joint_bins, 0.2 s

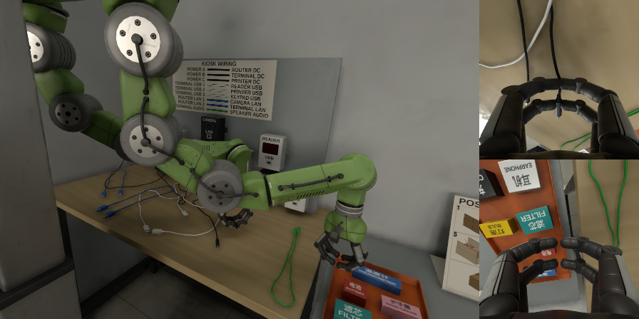R joints 57 1 40 63 136 128 -2, 339 -575 922, 5 0 -100, 17 99 0, 3, tips 19 -9 131, 18 10 130, -18 9 131, -18 -9 130. L joints -53 23 25 44 147 111 -24, 387 -234 890, -3 -4 -100, 76 -65 1, 0, tips 19 5 129, 18 -5 129, -18 -11 129, -18 10 129. Torso joints 820. Base. Camera -247 -581 1336, 85 46 -28, 49 -87 6

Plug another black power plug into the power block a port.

128 128 128 128 128 128 128 5 128 128 128 128 128 128 128 128 128 128 128 128 133 115 136 137 124 135 125 0 128 128 128 128 128 128 128 128 128 128 128 128 128 128 128 128
